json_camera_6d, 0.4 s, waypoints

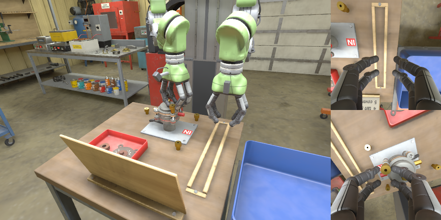R 39 -24 668, 5 88 47, -69 -31 66, 25, tips 18 -21 147, 18 20 147, -18 20 146, -18 -20 147. L 189 26 580, 5 88 47, 89 17 -42, 32, tips 18 24 147, 18 -24 146, -18 -23 146, -18 24 147. Base. Camera 1251, -5 -88 -47
{"right": {"position": [0.039, -0.024, 0.668], "rotation": [-0.724, 0.360, -0.588, -0.687, -0.310, 0.657], "gripper": 0.025, "thumb": [0.018, -0.021, 0.147], "index": [0.018, 0.020, 0.147], "middle": [-0.018, 0.020, 0.146], "ring": [-0.018, -0.020, 0.147]}, "left": {"position": [0.189, 0.026, 0.580], "rotation": [0.451, -0.438, 0.778, 0.891, 0.173, -0.419], "gripper": 0.032, "thumb": [0.018, 0.024, 0.147], "index": [0.018, -0.024, 0.146], "middle": [-0.018, -0.023, 0.146], "ring": [-0.018, 0.024, 0.147]}, "base": [0.000, 0.000, 0.000]}

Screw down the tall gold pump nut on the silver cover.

{"right": {"position": [0.040, -0.023, 0.667], "rotation": [-0.765, 0.342, -0.546, -0.641, -0.333, 0.691], "gripper": 0.004, "thumb": [0.019, -0.015, 0.147], "index": [0.018, 0.014, 0.147], "middle": [-0.018, 0.015, 0.146], "ring": [-0.018, -0.015, 0.147]}, "left": {"position": [0.189, 0.026, 0.580], "rotation": [0.451, -0.438, 0.778, 0.891, 0.173, -0.419], "gripper": 0.032, "thumb": [0.018, 0.025, 0.147], "index": [0.018, -0.024, 0.146], "middle": [-0.018, -0.024, 0.146], "ring": [-0.018, 0.025, 0.146]}, "base": [0.000, 0.000, 0.000]}
